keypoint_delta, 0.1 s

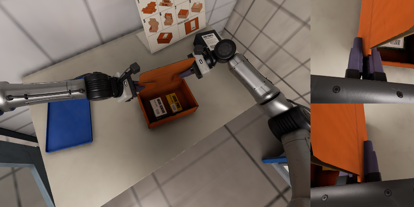R 108 500 359, -85 49 -21, -35 -23 91, 9. L -63 501 295, 64 66 40, 34 23 -91, 5. Base. Head -6 66. Camera 677, 0 91 41, 100 0 0

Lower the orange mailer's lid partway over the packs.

R511511472487494533495491514 L512513469487494533491488522 B500500500
